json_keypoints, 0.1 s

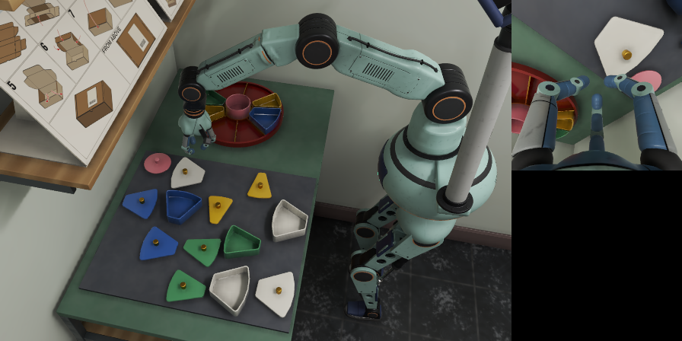R 658 93 86, 7 -3 -100, 98 17 7, 26, tips 0 -21 147, 18 11 147, -18 11 147. Base. Camera 266 1047 1177, 14 -63 -77, -98 -21 0
{"arm": {"points": [649.8, 96.5, 205.8, 635.8, 88.7, 84.7, 681.1, 96.7, 87.7], "thumb": [0.0, -20.9, 146.5], "index": [18.2, 10.5, 146.7], "middle": [-18.2, 11.1, 146.6]}, "base": [0.0, 0.0, 0.000]}

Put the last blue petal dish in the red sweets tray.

{"arm": {"points": [646.9, 127.5, 205.7, 634.6, 130.3, 84.1, 679.4, 119.4, 88.2], "thumb": [0.0, -20.8, 145.8], "index": [17.7, 11.0, 146.8], "middle": [-18.1, 11.0, 146.7]}, "base": [0.0, 0.2, 0.000]}
